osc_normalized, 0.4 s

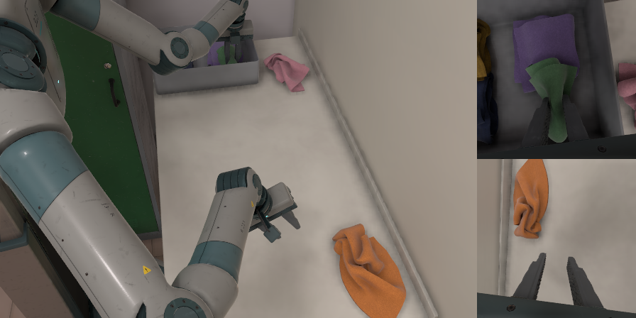R 531 -309 147, 47 13 -88, -88 6 -46, 40. L 643 486 56, 0 21 -98, 99 -14 -3, 22. Base. Camera 258 -855 1029, 20 65 -73, 95 -30 -1

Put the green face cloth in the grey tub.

[0.000, 0.000, 0.000, 0.000, 0.000, 0.000, 0.38, 0.001, -0.001, -0.049, 0.003, 0.004, -0.003, 0.69, 0.000, 0.000, 0.000]
